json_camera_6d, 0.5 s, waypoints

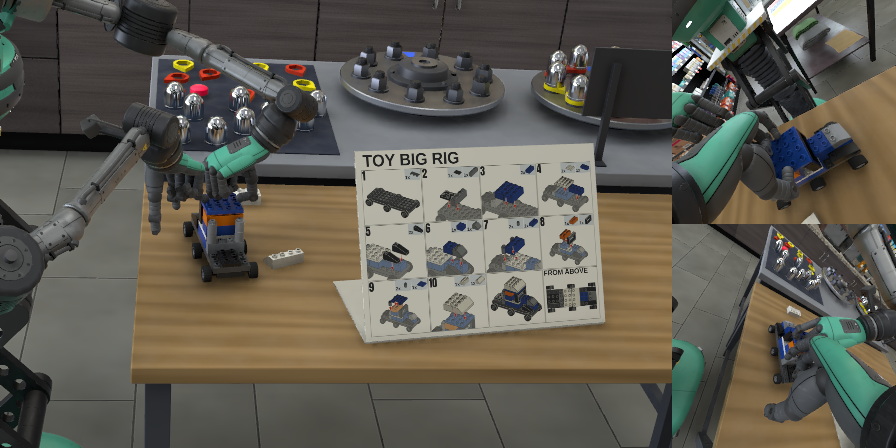R -271 -16 1787, -8 89 46, 23 -43 87, 51, tips 15 2 124, 15 92 125, 6 44 74, -10 40 66, -22 39 60. L -194 -34 1924, -14 88 46, 95 -1 30, 30, tips 16 -18 106, 16 -79 109, 6 -45 63, -10 -43 56, -22 -42 51. Base. Camera 969, 8 -89 -46
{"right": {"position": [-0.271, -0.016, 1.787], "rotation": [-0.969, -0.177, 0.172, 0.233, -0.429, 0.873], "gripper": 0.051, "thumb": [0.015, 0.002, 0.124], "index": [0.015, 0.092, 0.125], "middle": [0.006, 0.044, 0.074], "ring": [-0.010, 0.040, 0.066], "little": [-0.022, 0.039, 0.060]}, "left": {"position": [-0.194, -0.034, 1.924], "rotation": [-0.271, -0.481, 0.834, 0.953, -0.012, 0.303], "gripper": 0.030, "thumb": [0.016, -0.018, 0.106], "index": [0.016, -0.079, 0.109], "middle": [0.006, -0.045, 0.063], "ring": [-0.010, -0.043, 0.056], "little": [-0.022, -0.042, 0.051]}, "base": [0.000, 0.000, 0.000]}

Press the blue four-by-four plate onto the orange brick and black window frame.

{"right": {"position": [-0.270, -0.016, 1.788], "rotation": [-0.969, -0.178, 0.171, 0.233, -0.429, 0.873], "gripper": 0.051, "thumb": [0.015, 0.002, 0.124], "index": [0.015, 0.092, 0.125], "middle": [0.006, 0.044, 0.074], "ring": [-0.010, 0.040, 0.066], "little": [-0.021, 0.039, 0.060]}, "left": {"position": [-0.197, -0.015, 1.934], "rotation": [-0.270, -0.483, 0.833, 0.956, -0.029, 0.294], "gripper": 0.015, "thumb": [0.017, -0.026, 0.105], "index": [0.017, -0.069, 0.106], "middle": [0.006, -0.045, 0.063], "ring": [-0.010, -0.043, 0.056], "little": [-0.021, -0.041, 0.052]}, "base": [0.000, 0.000, 0.000]}
